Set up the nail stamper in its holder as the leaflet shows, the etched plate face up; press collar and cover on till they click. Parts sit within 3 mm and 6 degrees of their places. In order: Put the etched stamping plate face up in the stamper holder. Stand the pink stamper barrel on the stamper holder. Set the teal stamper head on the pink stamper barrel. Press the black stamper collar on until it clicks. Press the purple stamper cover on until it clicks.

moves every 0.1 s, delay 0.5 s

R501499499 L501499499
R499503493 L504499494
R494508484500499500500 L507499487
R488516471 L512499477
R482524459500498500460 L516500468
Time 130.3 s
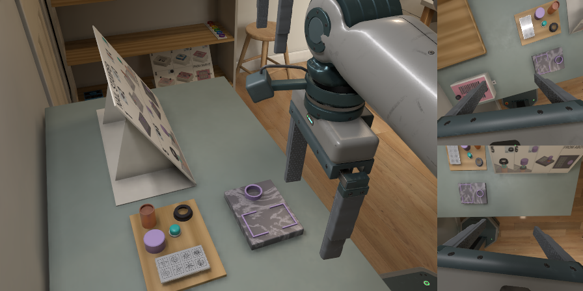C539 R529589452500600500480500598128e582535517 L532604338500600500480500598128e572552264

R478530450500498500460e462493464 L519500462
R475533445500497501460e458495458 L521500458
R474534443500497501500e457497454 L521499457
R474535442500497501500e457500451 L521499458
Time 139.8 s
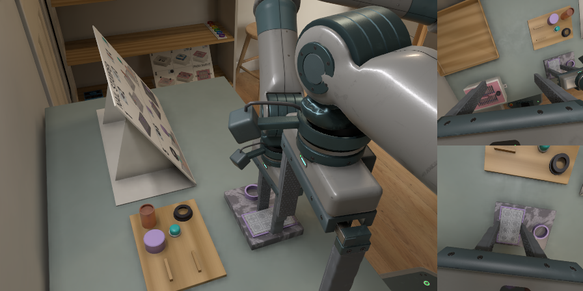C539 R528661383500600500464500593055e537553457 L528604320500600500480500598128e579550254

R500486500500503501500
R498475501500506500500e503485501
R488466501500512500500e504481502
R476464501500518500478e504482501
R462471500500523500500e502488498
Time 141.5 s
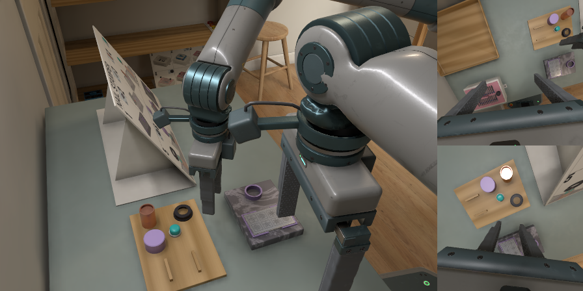C539 R495647383501600500524499597048e536550451 L528604320500600500480500598128e579550254

R466511500500518502500
R480509501500512502500
hold
hold
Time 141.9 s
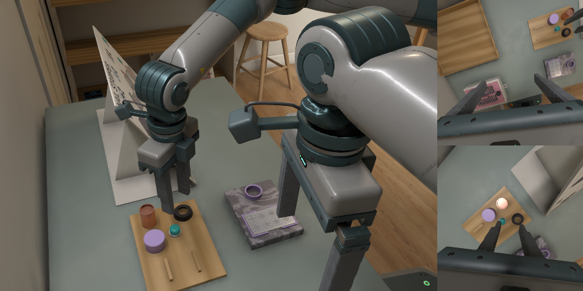C539 R477647383501600500550499587048e534556441 L528604320500600500480500598128e579550254

hold
hold
R501499500
hold
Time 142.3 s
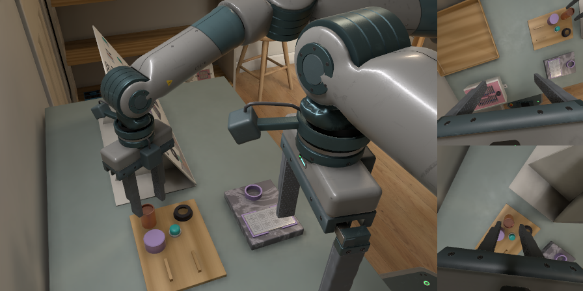C539 R464650382501600500567499574048e533564430 L527604320500600500480500598128e579550254

hold
R501506500
R501512500
R502516500
R502514500
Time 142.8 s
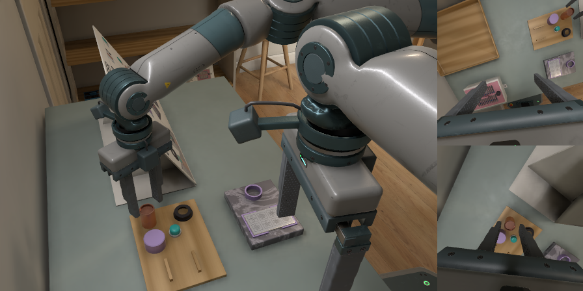C539 R463651382500600500569500572048e533564429 L528604320500600500480500598128e579550254

R502509500
hold
hold
hold
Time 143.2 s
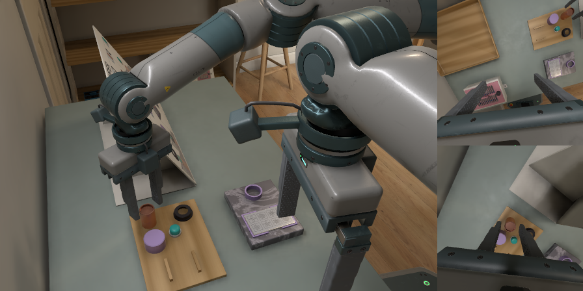C539 R463653382500600500569500572048e533566429 L528604320500600500480500598128e579550254

hold
hold
hold
R502499500
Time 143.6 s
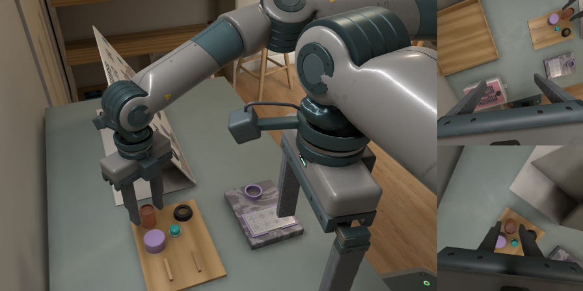C539 R463656382500600500569500572048e533568428 L528604320500600500480500598128e579550254

hold
hold
R502499501500500500479
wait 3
R502492500
R502480500500500500495
R509470503500501500500
R523465508500502500500e502466526
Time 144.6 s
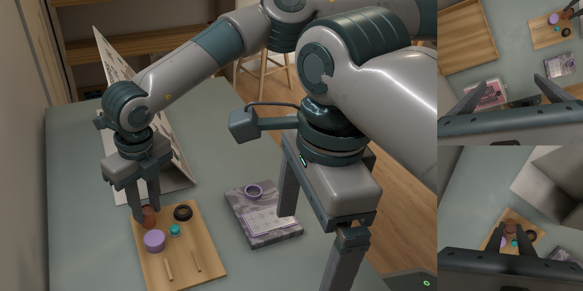C539 R463656382500600500569500572031e533568428 L528604320500600500480500598128e579550254

R539469514500504500500e504461543
R555477519500505500500e508459554
R565487522500505499500
R571494523500506498500
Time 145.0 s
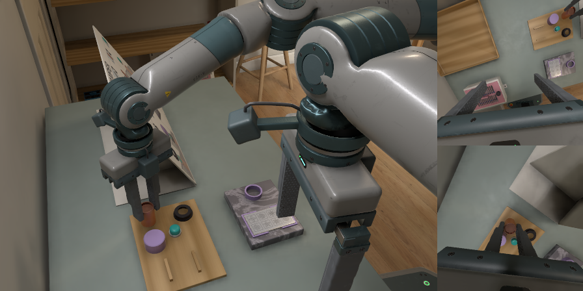C539 R463653382500600500569500572031e533567428 L527604320500600500480500598128e579550254

R573498524500506498500
R574499524500506498500
R573499524500506499500e517481543
R571500523500506499500e517483539
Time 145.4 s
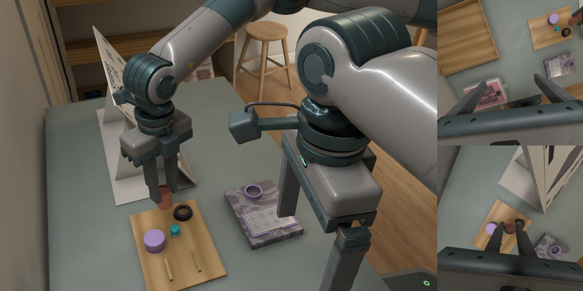C539 R475645386499600500572501570031e534554441 L528604320500600500480500598128e579550254

R564502521500505499500e514496536
R552506517500504498500e509508530
R537508512500503499500e505513521
R522507506500502499500e502509512
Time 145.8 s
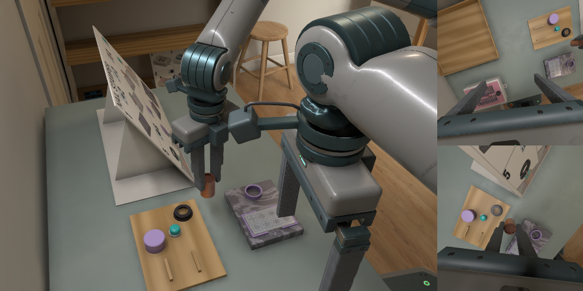C539 R498644394499600500576500565031e539545459 L528604320500600500480500598128e579550254

hold
hold
hold
hold
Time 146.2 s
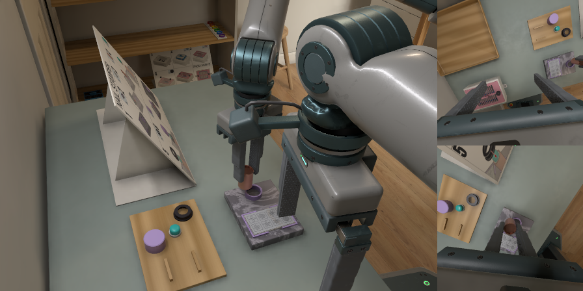C539 R517645401500600500580500561031e544541472 L528604320500600500480500598128e579550254

hold
hold
hold
R500499500
hold
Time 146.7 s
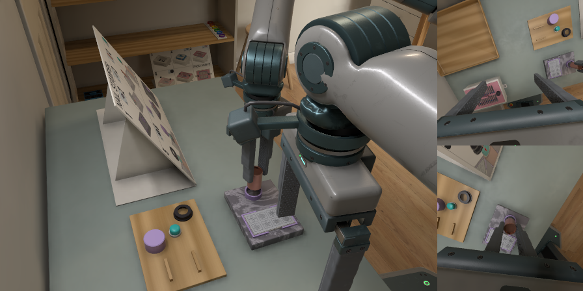C539 R521646402500600500580500560031e545543475 L528604320500600500480500598128e579550254

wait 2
R501506499
R501512499
R501516500
R501515500
R501512500
R502510500
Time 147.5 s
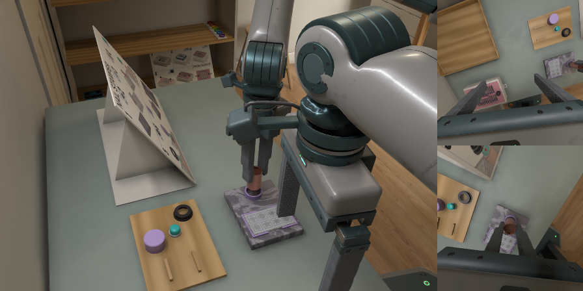C539 R520647402500600500580500560031e545543475 L528604320500600500480500598128e579550254

hold
hold
hold
R501500500500500500515
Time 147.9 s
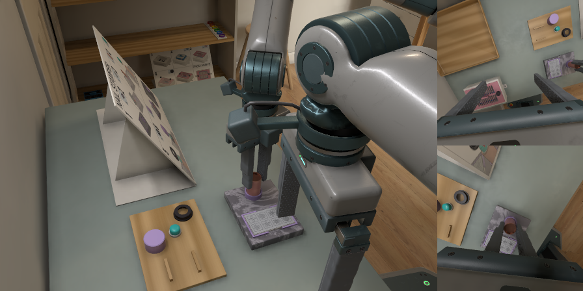C539 R520651402500600500580499560031e544546474 L528604320500600500480500598128e579550254

hold
hold
hold
R501497499
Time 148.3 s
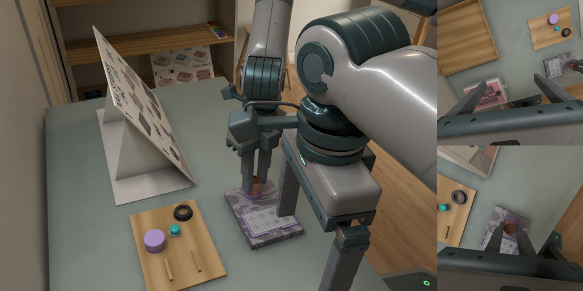C539 R521654402500600500580500560031e543548474 L528604320500600500480500598128e579550254

R501487499500501500500
R498477498500503500500
R489473493500510500500
R478476487500516500492e496489483
R469482481500521500500e492493474
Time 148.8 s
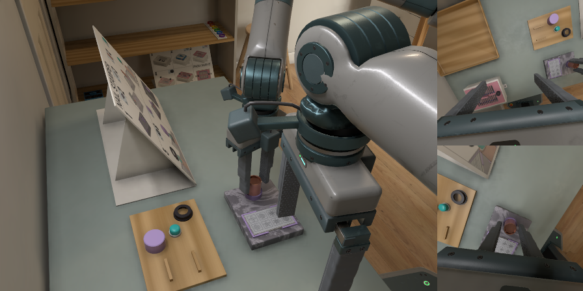C539 R521654402500600500580500560046e543548474 L528604320500600500480500598128e579550254

R464488477500523500500e489498468
R462494476500524501500e488503467
R461497476500524501500e487506464
R461498476500524501500
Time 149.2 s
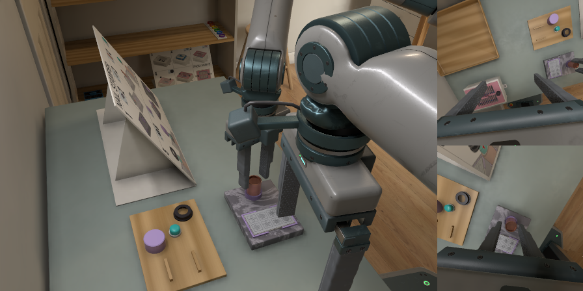C539 R519649401500600500582500557046e544545474 L528604320500600500480500598128e579550254

R461499476500524501500
R461500476500524501500
R460501476500524501500
R461505476500524501500
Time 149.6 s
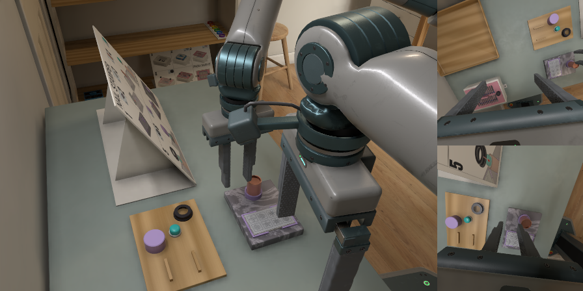C539 R509644394501600500594499535038e541543466 L528604320500600500480500598128e579550254

R463510477500524501500
R467519480500524501500
R473527484500524501500
R482531489500521501500
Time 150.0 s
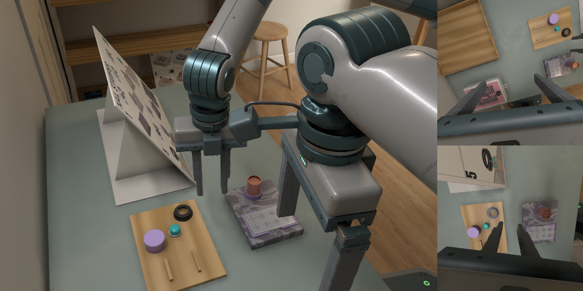C539 R495644387501600500600499508038e538546454 L528604320500600500480500598128e579550254

R490530494500517501500
R496521498
hold
hold
